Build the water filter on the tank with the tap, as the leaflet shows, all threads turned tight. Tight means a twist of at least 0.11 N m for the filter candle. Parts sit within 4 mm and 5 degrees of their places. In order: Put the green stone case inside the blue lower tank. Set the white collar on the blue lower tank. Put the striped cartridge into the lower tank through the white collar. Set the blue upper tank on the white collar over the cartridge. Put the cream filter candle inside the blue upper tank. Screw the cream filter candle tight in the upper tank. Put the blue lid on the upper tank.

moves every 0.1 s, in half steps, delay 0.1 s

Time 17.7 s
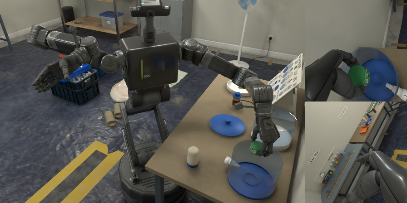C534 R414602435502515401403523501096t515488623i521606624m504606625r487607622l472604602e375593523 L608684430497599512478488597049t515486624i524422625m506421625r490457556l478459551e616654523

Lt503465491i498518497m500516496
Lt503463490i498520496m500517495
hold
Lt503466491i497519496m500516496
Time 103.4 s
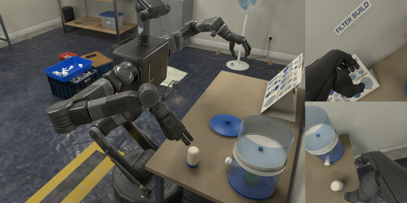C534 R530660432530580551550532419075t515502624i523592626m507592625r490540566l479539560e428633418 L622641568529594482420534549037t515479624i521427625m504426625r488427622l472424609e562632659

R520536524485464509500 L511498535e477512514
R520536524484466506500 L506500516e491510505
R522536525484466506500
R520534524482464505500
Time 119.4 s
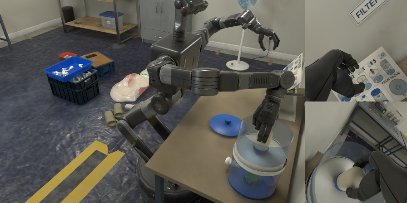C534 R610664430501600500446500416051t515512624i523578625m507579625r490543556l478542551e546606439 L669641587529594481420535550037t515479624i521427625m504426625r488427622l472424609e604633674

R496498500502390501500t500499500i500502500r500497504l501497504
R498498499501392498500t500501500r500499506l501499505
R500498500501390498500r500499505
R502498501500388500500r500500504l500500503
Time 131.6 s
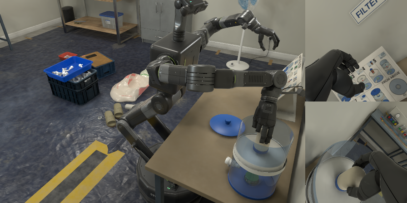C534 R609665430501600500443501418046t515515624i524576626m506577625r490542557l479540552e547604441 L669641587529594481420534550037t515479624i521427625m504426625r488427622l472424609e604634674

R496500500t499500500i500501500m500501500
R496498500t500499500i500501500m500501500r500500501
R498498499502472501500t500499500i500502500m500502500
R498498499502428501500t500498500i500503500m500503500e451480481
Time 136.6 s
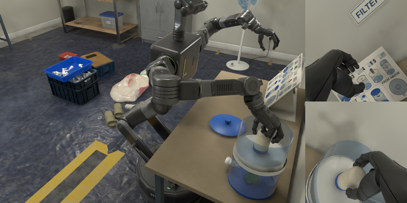C534 R609665430499600500589501454056t515511625i524582625m506583625r490540564l479539558e509612427 L669641587529594481420535550037t515479624i521427625m504426625r488427622l472424609e604634674

Rm500495500
Rt500505500i500495500m500495500
R498502499t500503500i499498500m500498500
R499502497502528501500t501521496i499490498m500491497r500501498l500501498
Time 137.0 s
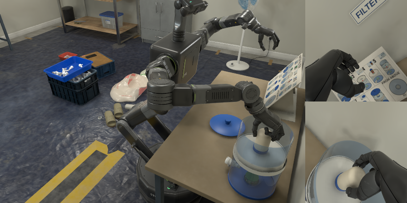C534 R610665430500600500596500472049t515513625i524577626m506578626r490540566l479539560e508613427 L669641587529594481420535550037t515479624i521427625m504426625r488427622l472424609e604634674

R499504497502564501500t503538489i498483496m499483494r500500497l501500497
R499504497500586500500t504544485i498478495m499479493r500500497l501500497
R499504497497600501500r500500497l501501497
R499504497499608502500t503544484i498476494m500477493r500500497l501500498
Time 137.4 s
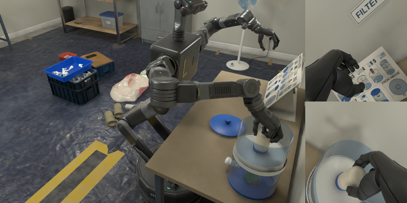C534 R609666430500600501574501432045t516517624i524576625m506577625r490540563l479539556e516609429 L669641587529594481420535550037t515479624i521427625m504426625r488427622l472424609e604634674

R499504497500612500500t503540486i497478494m500479493r500500497l500500498
R497504497500612500500t502535490i497481496m500482495r500500497l500500498e597476533
R497504497499612502500t501528493i498485497m500485496l500500498
R496504498498612504500t501522495i499488498m500488497r500501497l500501498
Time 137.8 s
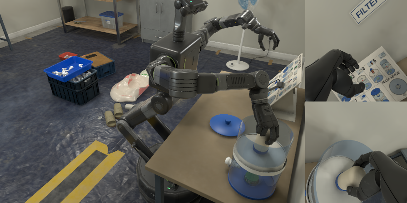C534 R610666430501600501504501400045t516516624i524576625m506577625r490540559l479540554e535604435 L669641587529594481420535550037t515479624i521427625m504426625r488427622l472424609e604634674

R496504500499612502500t500518497i499491499m500491498l500501498e587504540
R496504500499594502500t500511499i499494499m500494499r500500499l500500499
R496502500501554503500t500502500i500499500m500499500r500499501l500499501
R496500500t501500500i500501500m500501500e516500509
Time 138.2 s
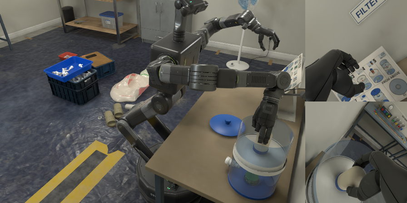C534 R609666429501600499442500419046t515515624i524576625m506577625r491541557l479540552e547605440 L669641587529594481420534550037t515479624i521427625m504426625r488427622l472424609e604634674

R497498501t501500500i500502500m500501500r500500501e504492506
R497496501500484500500t500499500i500502500m500502500
R498498499500444500500t500499500i500503500m500503500
R498498499500408500500t499494500i499506500m500506500r500500502l501500502
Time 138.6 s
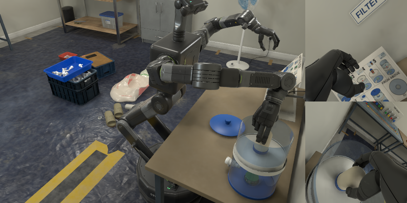C534 R609666430500600500438500421050t516513624i525578625m506579625r491540558l478539553e548604441 L669641587529594481420534550037t515479624i521427625m504426625r488427622l472424609e604634674

R498498499503392499500t499496500i499504500r500499503l501499502
R498498499503388499500t499499500i499501500m500502500r499501504l500500505
R498498499501390498500m500499500r499501504
R500498500500390500500t500502500r500501503e405520468
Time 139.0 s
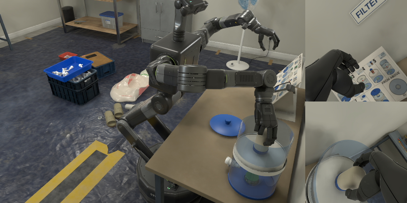C534 R609666430500600501515501401059t515510624i524583625m506584625r490540562l479539557e527604432 L669641587529594481420535550037t515479624i521427625m504426625r488427622l472424609e604634674

R500496500500390500500r500500502l500500502
R500498500501394498500r500500502
R500498500503398499500
R500500500503410499500t500502500i500498500m500498500e458526491
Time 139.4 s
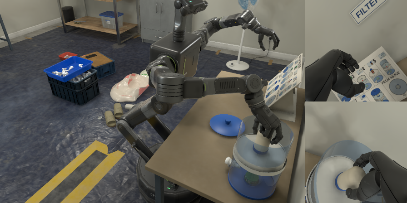C534 R610666430499600500580501441056t515511624i523582625m506583625r490541565l478539559e511611428 L669641587529594481420535550037t515479624i521427625m504426625r488427622l472424609e604634674

R501498498501442498500t500505500i500495500m500495500
R499500497501476498500m500495500
Rt500505500i500495500m500495500
R500502500500504500500t499500500i500499500m500498500
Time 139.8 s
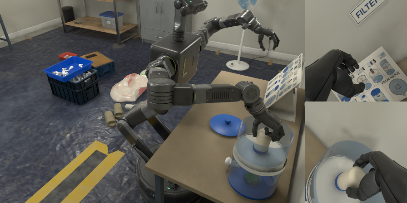C534 R610666430500600500596500472049t515514625i523578625m506579625r490541566l478539559e508613427 L669641587529594481420535550037t515479624i521427625m504426625r488427622l472424609e604634674

R498502499500532500500t500515498i500493499m500493498r500500499l501500499
R499504497500566500500t502532492i499485497m500486496r500500497l501500497
R499504497500588500500t505545485i498478495m499479493
R499504497500602500500t505543485m499479493r500500497l501500497
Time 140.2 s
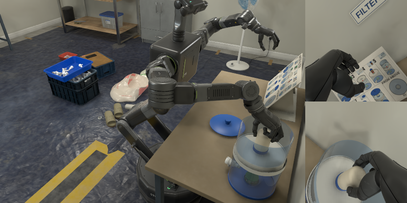C534 R609666430500600501583500445045t515516624i524576625m506577625r490541564l479539557e513610428 L669641587529594481420535550037t515479624i521427625m504426625r488427622l472424609e604634674

R499504497499610502500t505544484i497476494m499476492r500500497l501501498
R499504497499610502500t505541486i497477495m500478493l501501498
R497504497499612502500t504537489i498480496m500481495r500500497l500500498
R497504497499612502500t503531492i498483497m500484496l500500498
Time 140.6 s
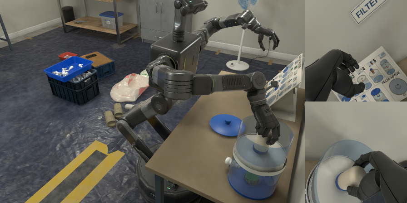C534 R610666430501600501522500402045t515517624i524576625m506577625r490541561l479540555e530605433 L669641588529594481420535550037t515479624i521427625m504426625r488427622l472424609e604634674

R496504498499612502500t502525495i498487498m500487497r500501497l500500498e593500538
R496504498499610502500t501518497i498490499m500491498l500501498e583502540
R496504500501590503500t501513498i499492499m500493499r500501498
R496504500501550503500t501513498i499493499l500501499e535504520
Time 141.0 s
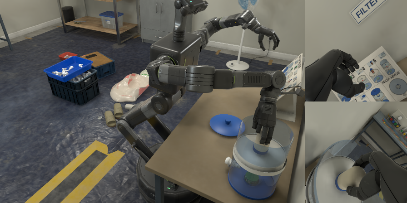C534 R609666429501600500454500411046t515516625i524576626m506577625r490541558l479540552e544605439 L669641587529594481420534550037t515479624i521427625m504426625r488427622l472424609e604634674

Rt501518497i499491498m500491498r499501499l500501499
Rt502528494i498486497m500486496
Rt503538489i498481496m500482494
Rt502532492i498485497m500485496
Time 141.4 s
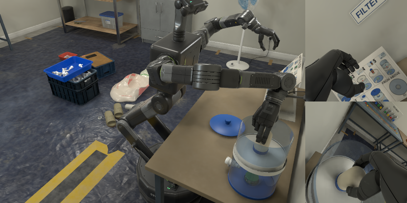C534 R609666429500600500436500424045t516515624i524575625m506576625r490542556l478542551e549605441 L669641587529594481420535550037t515479624i521427625m504426625r488427622l472424609e604634674

R497502501t501512498i499494499m500495499
R497500501t500499500i500501500m500501500
R497498501t500498500i500501500m500501500
R497498501500496500500t500498500i500502500m500502500
R498498499501460498500t500498500i500502500m500502500
R498498499503418499500t500496500i500504500m500504500
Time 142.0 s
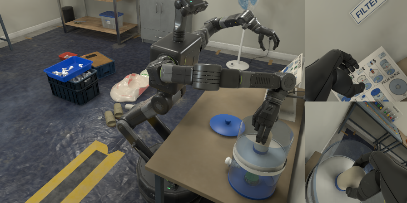C534 R609666430500600500439500421051t516513624i524578625m506579625r490542556l478542551e547604440 L669641587529594481420534550037t515479624i521427625m504426625r488427622l472424609e604634674

R498496499502396501500t500497500m500504500
R498496499500390500500t499499500r500500502l500499503e415494465
R498498499501390498500m500501500r500498506
R498498499501390498500t499501500l501498506
